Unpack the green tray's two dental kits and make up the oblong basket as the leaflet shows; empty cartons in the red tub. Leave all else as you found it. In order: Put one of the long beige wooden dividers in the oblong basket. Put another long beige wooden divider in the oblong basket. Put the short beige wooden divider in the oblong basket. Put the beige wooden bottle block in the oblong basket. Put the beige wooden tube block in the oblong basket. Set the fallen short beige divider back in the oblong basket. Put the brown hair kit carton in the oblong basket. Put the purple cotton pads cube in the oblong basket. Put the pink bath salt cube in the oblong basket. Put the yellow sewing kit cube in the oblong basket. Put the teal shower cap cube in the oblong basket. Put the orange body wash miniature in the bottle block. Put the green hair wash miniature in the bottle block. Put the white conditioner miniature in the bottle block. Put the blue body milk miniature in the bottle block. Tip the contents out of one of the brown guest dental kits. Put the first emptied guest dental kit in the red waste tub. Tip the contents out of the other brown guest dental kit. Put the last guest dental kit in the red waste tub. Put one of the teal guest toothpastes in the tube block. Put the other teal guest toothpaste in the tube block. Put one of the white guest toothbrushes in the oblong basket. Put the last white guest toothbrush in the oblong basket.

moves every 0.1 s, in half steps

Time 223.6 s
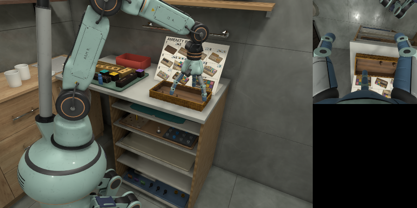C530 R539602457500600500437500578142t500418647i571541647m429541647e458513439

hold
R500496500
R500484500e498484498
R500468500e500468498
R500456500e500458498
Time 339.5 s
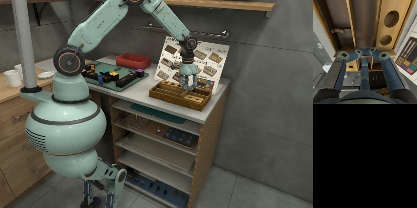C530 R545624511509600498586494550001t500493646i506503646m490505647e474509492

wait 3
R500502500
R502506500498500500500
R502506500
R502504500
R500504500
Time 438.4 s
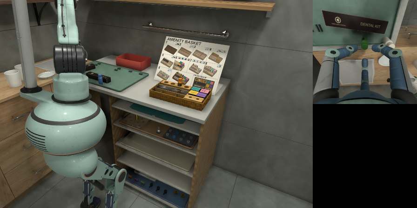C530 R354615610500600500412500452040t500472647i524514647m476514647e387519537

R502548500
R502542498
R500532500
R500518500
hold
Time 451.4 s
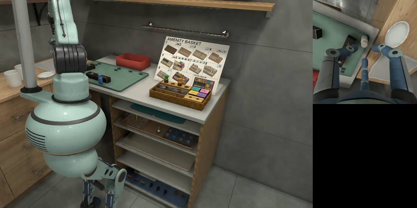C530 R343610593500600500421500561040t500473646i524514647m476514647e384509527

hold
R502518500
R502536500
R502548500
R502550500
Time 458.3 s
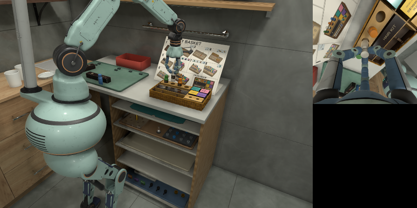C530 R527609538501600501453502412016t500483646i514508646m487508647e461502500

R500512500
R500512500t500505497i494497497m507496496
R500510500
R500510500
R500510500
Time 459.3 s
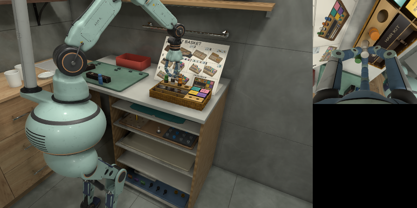C530 R526615538501600501453501412016t500483646i514508646m487508646e463504501

R502508500
R500510500
R500510500
R500510500
R500508500
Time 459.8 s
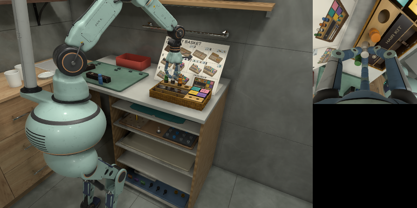C530 R527617538501600501453502412016t500483646i514508646m487508646e464505502

R500508500
R500508500
R500508500
hold
hold
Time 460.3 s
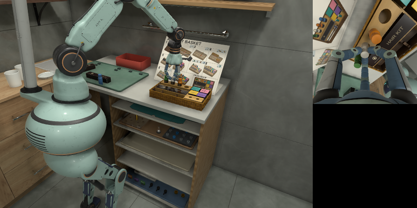C530 R526619538501600501453501412016t500483646i514508646m487508646e465506502

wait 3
Rt500502500i497498499m504498499
Rt500501500i499500500m501500500
Rt500498500i502501500m498501500
Rt500496500i504502500m496502500
hold
Rt500498500i503502500m496503500
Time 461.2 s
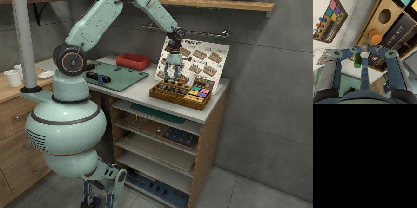C530 R527619538501600501453502412025t500479646i518510646m483510647e465506502

Rt500499500m497502500
Rt500499500i502501500
Rt500498500i501501500
hold
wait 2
R488478500500496500500t500495500i505503500m495503500
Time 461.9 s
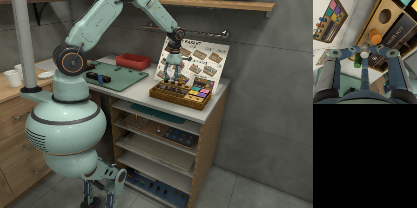C530 R526619538501600501453501412030t500477646i520512646m480511647e465506502

R471458502500492500500
R436460507500482500500i504502500
R403476512500470500500
R382488517500464500500
R374494516498462502500
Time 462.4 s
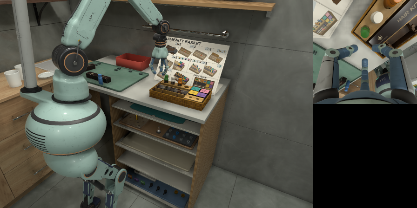C530 R503612541502600501475502403040t500472646i524514647m476514647e450495499

R375498514498462502500
R372498516500460502500
R372498516500460502500
R374498516498462502500
R374498516498462502500
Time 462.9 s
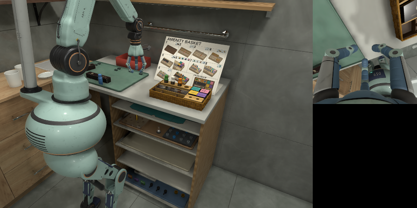C530 R472611544502600501509500400040t500472646i524514647m476514647e433487496

R374498516499462504500
R374498516499462504500
R374498516500462502500
R378498516500462502500
R385500515499464504500
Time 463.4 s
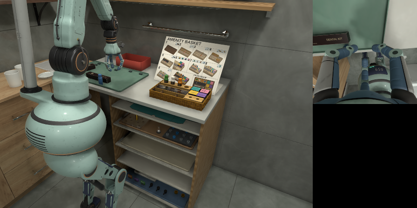C530 R435610549502600500547499412040t500472646i524514647m476514647e422483492

R397500513499470504500
R407498513500472502500
R428498510500478502500
R448500509499484504500
R473500506
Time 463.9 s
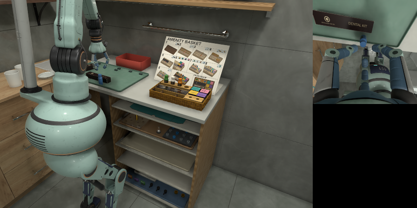C530 R415610551500600500564500423040t500472646i524514647m476514647e417483493

R492500503
hold
R500500500
hold
hold
R500518502
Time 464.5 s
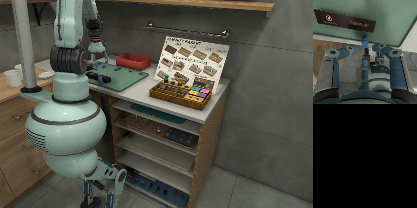C530 R414610551500600500564500423040t500472646i524514647m476514647e417483493

R500538502
R502548502
R502548500
R500542500
R500532500
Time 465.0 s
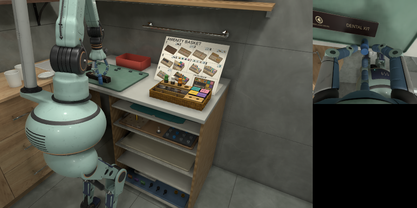C530 R414622552500600500564500423040t500472646i524514647m476514647e417487503

R500516500
hold
hold
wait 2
Rt500504500i496498500m505497500
hold
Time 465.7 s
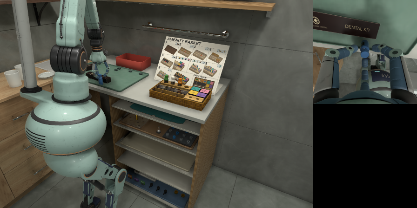C530 R414624552500600500564500423038t500473646i524514647m476514647e417488505

Rt500504501i496498500m505497500
Rt500504501i496498500m505497500
Rt500504500i496498500m505497500
Rt500506500i496497500m505497500
Rt500506500i496497500m505497500
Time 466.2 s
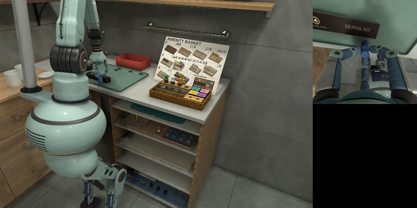C530 R414624552500600500564500423023t500480647i518510647m484509647e417488505

Rt500505500i496497500m505497500
Rt500506500i495498500m505497500
Rt500503499i497499499m504498498
R500502500t500506497i493496496m508495495
Ri493495495
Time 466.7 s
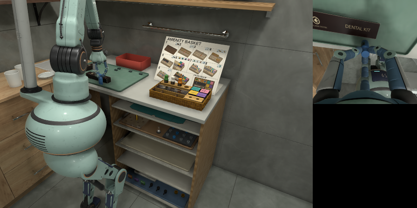C530 R414624552500600500564500423016t500484647i515509647m487508647e417488505

hold
Ri493496497
Rm507496496
hold
hold
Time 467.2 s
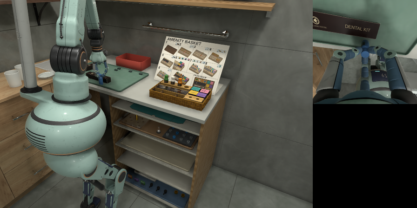C530 R414624552500600500564500423016t500484647i515509646m487507647e417488505

R508482497500496500500
R523462495500490500500
R550452489500482500500
R579450485500472500500
R604464481500462500500
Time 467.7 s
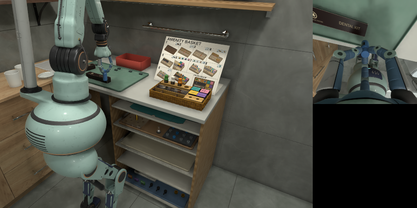C530 R423616550500600500572500431016t500484647i515509647m487507647e420484495

R619480475500456498500
R626486470498452498500
R622488467498452498500
R625488464500452498500
R623488460500452498500
